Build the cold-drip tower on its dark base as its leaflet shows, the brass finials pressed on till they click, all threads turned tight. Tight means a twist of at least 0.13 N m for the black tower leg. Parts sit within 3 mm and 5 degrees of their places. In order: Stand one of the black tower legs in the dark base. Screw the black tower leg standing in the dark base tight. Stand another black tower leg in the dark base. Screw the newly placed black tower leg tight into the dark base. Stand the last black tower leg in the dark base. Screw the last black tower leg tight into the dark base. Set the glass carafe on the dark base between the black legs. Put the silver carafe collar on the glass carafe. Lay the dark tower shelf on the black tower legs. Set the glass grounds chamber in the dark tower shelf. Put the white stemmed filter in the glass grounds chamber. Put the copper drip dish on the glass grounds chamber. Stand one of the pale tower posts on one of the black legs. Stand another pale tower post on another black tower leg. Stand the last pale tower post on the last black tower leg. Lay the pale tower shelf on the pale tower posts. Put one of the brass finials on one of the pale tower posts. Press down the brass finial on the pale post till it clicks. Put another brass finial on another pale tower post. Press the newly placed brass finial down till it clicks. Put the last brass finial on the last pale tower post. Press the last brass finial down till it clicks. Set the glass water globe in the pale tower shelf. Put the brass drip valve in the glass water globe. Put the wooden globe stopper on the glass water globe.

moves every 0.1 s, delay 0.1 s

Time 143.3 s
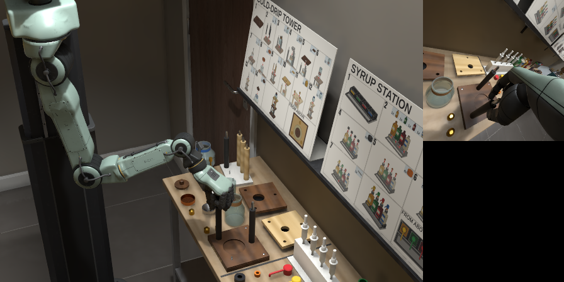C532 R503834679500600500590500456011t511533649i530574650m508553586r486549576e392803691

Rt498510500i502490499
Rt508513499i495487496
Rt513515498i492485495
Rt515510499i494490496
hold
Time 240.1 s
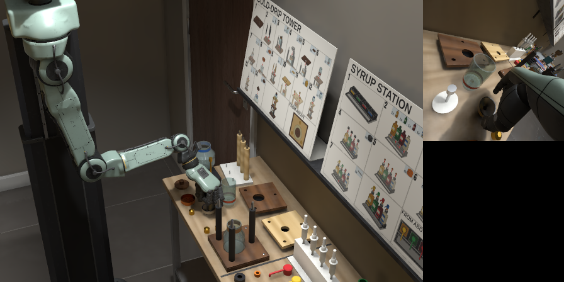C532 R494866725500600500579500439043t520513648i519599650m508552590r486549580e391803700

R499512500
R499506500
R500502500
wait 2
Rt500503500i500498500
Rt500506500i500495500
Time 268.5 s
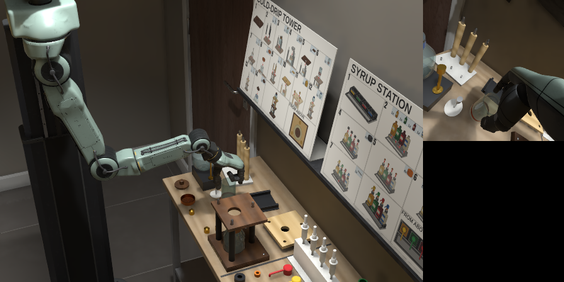C532 R513849735501600500593499537046t520512649i520601650m508552589r487549580e403801698

Rt500505500i500495500
Rt500504500i500495500
Ri500495500
Rt500499500i500495500
Ri500495500
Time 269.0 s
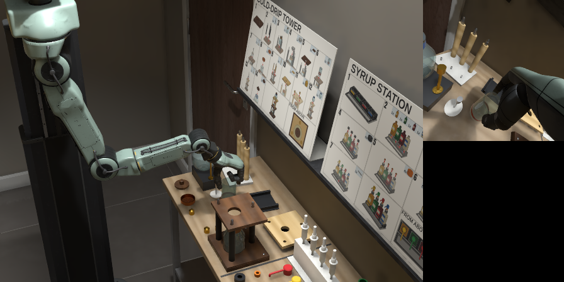C532 R513849735501600500593499537036t520518649i520593650m508552589r487549580e403801698

Rt500501500i500499500
Rt500507499i500498499m500500499r500500499
Rt500512499i500494499m500500496r500500496
Rt501512499i501491499
R500500500t501510499m500500496r500500496
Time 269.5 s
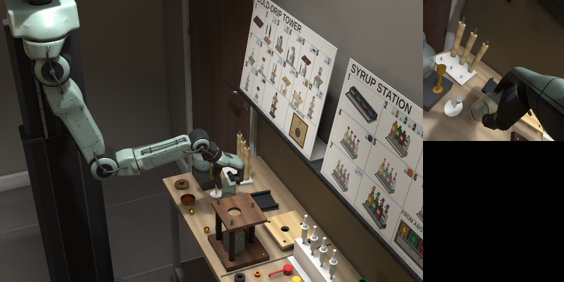C532 R513849735501600500593499537034t520519649i520591650m508552588r487549579e403801698

Rt500510499i501489499m500500496r500500497
Rm500500496r500500497
Rt500510499m500500496r500500497
Rm500500496r500501497
R500499500
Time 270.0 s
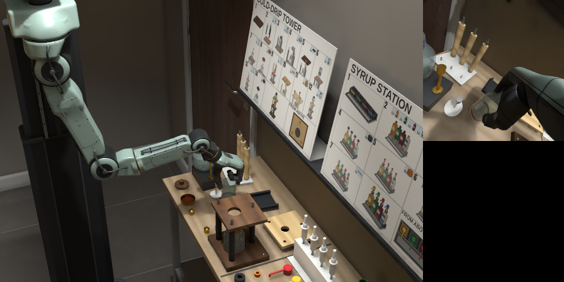C532 R513849735501600500593499537033t519519649i519591650m508552581r487549573e403801698

R500493500m500500497r500501497
R500484500m500501497r500501497
R500475497
R499469495
R499468492m500501499r500501499
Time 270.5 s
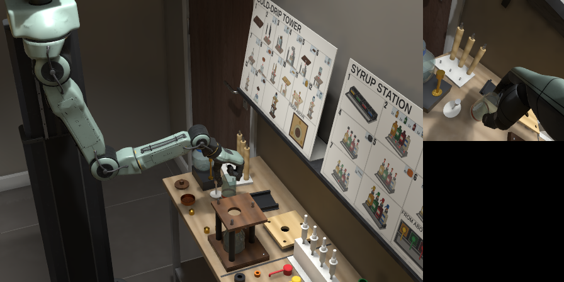C532 R513843734501600500593499537034t519519649i519591650m508553577r487550569e404800698

R500472491500499501500
R500479492
R500486494
R499493497
hold
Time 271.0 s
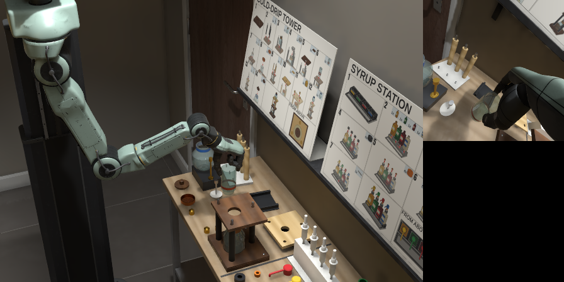C532 R513830730500600500592500538034t519519649i519591650m508554576r487551568e406800698

hold
hold
R500499500
R500494500e500495500
R500486500e500487500
R500479500e500481500
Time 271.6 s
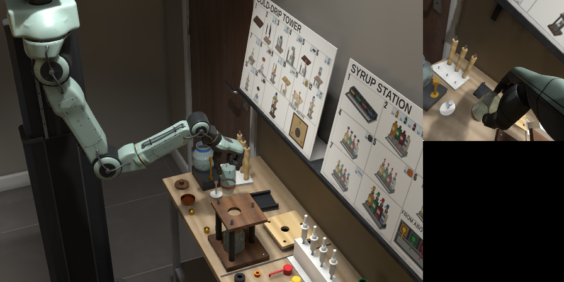C532 R512829730500600500592500538034t519519649i519591650m508554576r487551568e406799698

R500477500e501479500
R500478500e500479500
R500483500e499480500
R500491500e499489500
hold
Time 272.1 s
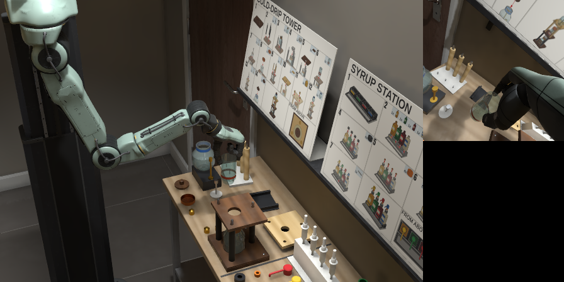C532 R513817730500600500593500538034t519519649i519591650m508554576r487551568e407788698

hold
hold
hold
R500494493
R501488485
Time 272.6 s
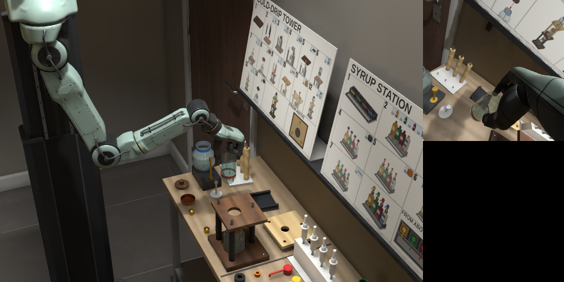C532 R513817730500600500592500538034t519519649i519591650m508554576r487551568e407787698

R503480475
R505474467
R506471461
R506471459
R506474456
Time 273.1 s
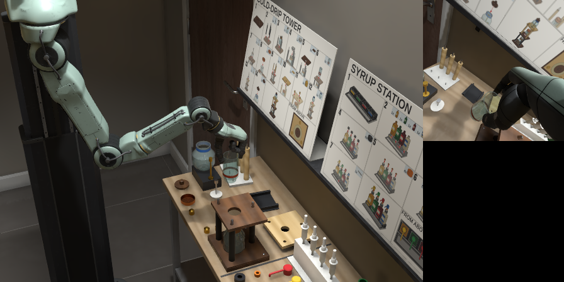C532 R515806715501600500593499538034t519519649i519591650m508554576r487551568e411786694

R505479454
R504485451
R502490450
R500496450
R498501453
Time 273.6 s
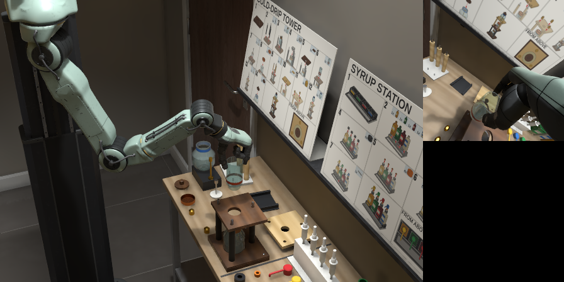C532 R517796689500600500592500538034t519519649i519591650m508554576r487551568e418783685

R497506460
R498509469
R499510481
R500509491
R500506497
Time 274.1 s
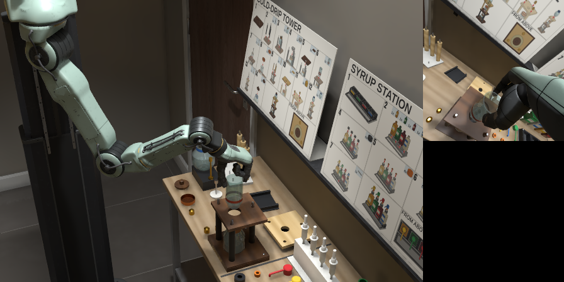C532 R516800670500600500592500538034t519519649i519591650m508554576r487551568e418782677

hold
hold
hold
hold
hold
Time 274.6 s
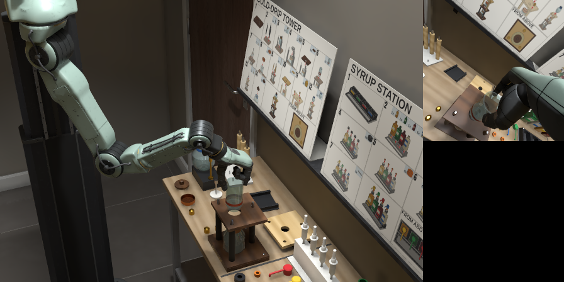C532 R516801669500600500592500538034t519519649i519591650m508554576r487551568e417782677

hold
R500502501
R500506501
R500507501
R500506501
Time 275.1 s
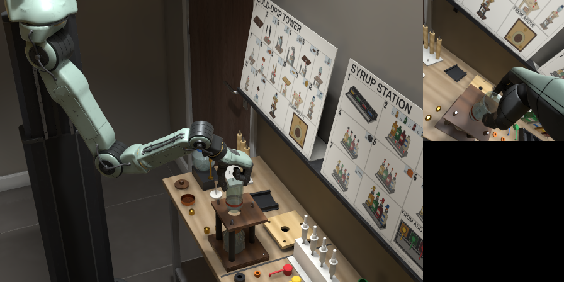C532 R516803669500600500592500538034t519519649i519591650m508554576r487551568e417782677

R500506500
R500507500
R499507499
R499507499
R499506499
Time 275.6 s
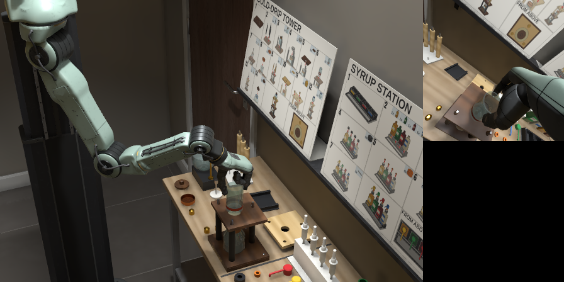C532 R516807669500600500592500538034t519519649i519591650m508554576r487551568e415783678

R499506499
hold
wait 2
R500500500
hold
hold
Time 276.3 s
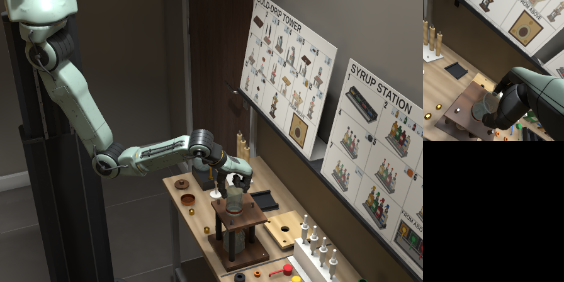C532 R516809669500600500593500538034t519519649i519591650m508554576r487551568e414784678

Rt500508499i502492499
Rt500503500i501497500
Rt500499500i500501500
hold
Rt500499500i499501500
Rt500499500i500501500
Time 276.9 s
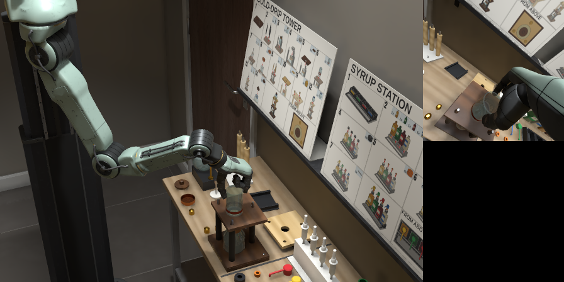C532 R516809669500600500593500538037t519517649i519592650m508554576r487551568e414784678

Rt500497500i500503500
Rt500495500i500506500m500499504r500499503
Ri500505500m500498508r500498507
Rt500499500m500498509r500497508
Rm500499509r500498508
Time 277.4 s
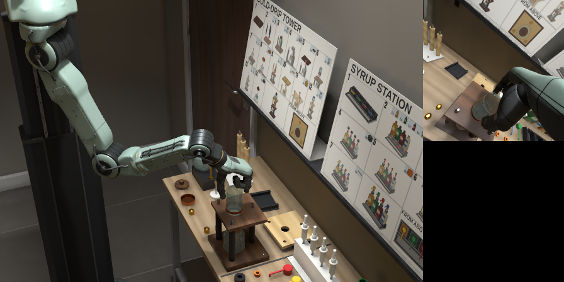C532 R516809669500600500592500538044t519513649i519598650m508553581r487550572e414784678

Rm500500506
Rr500500503
Rm500501502
Rm500500501r500500501
R500499500m500500501
R500494500
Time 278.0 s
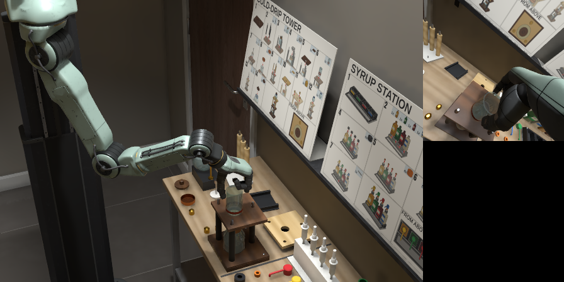C532 R516809669500600500592500538043t519514649i519598650m508552589r487548579e414784678

R500489500
R499485500
R499483500
R500486500
R500491500
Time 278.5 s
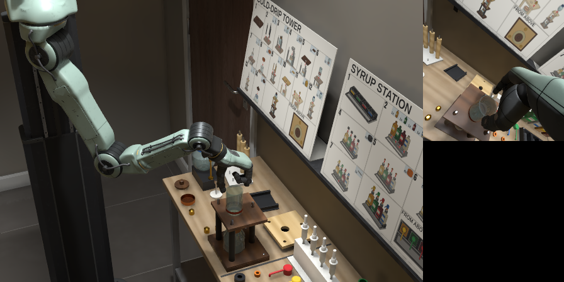C532 R516802669500600500593500538043t519514649i519598650m508552590r487548579e416783677

hold
hold
hold
R497497508t500503500i500497500
R493496518t500507500i500493500
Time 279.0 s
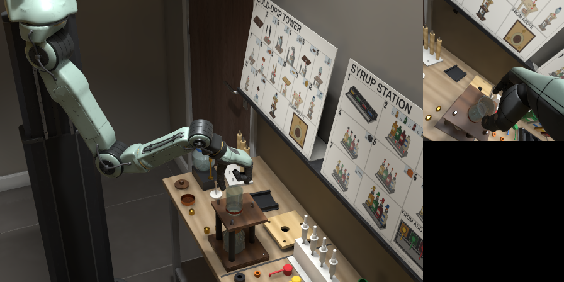C532 R516801669500600500593500538043t519514649i519598650m508552590r487548579e417782677

R490500531t500510500i500490500
R488506541t500511500i500489500
R488514545t501511500i501489500
R490522545t500510500i500494500
R491527544t501503500i501494500
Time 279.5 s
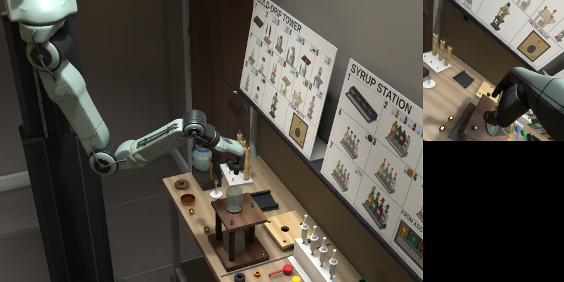C532 R510804689500600500593500538022t519527649i520584650m508552589r487548579e410786685

R492529543t500503500
R493530543t500502499i500495499
R493530543t500501500i500499500
R493530542t500501500
R493530542
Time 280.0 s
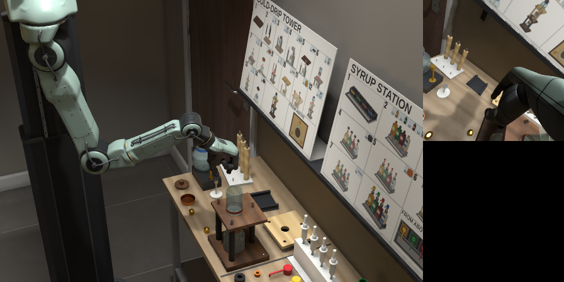C532 R506820714500600499593501538015t519532649i520580650m508552589r487548579e399789692

R494529543t500501500
R493529543
R493528543
R494526542
R495523536
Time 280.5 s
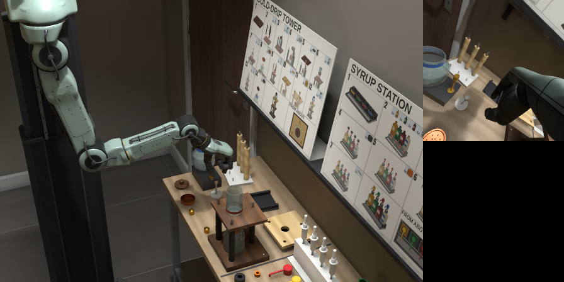C532 R502837737500600499593501538015t520532649i521580650m508552589r487548579e395790697

R495519529
R497514520
R498509512
R499505505
hold
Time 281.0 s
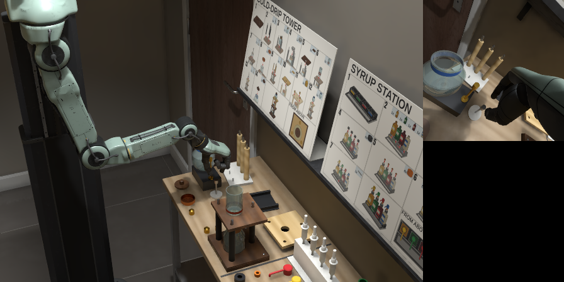C532 R500845750500600500592500538015t520532649i521580650m508552589r487548579e395790700

hold
hold
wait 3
R500506500
R501513500
R501517500
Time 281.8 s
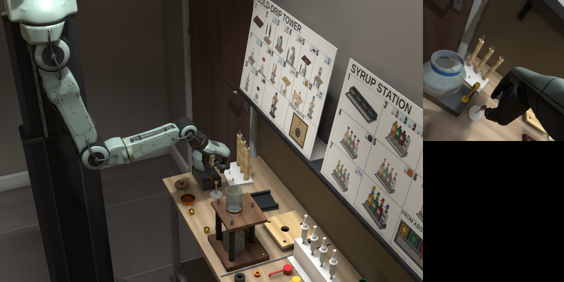C532 R500846750500600500592500538015t520532649i521580650m508552589r487548579e395790700

R501518500
R500515500
R500510500
R500505500
hold
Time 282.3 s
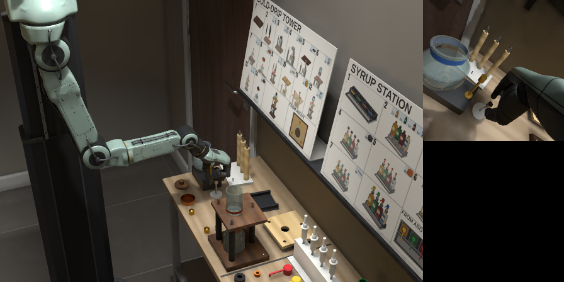C532 R501854750500600500592500538015t520532649i521580650m508552589r487548579e396790700

hold
Rt500502500i500498500
Rt500505500i500494500
Rt500505500
Rt500505500i501494500
Rt500505500i501494500
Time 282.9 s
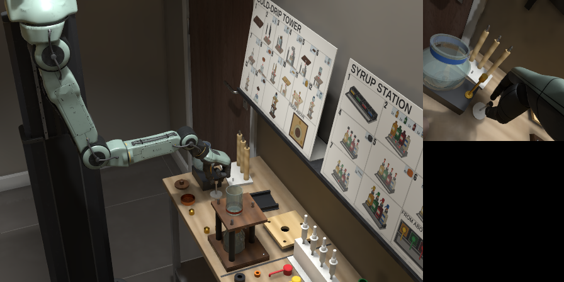C532 R501855750500600500592500538008t520537649i521575650m508552589r487548579e396790700

Rt500504500i501494500
Rt500505500i501494500
Rt500501500i500498500
Rt500505498i500495498m500500499r500500499
Rt501509497i501492497m500500496r500500497
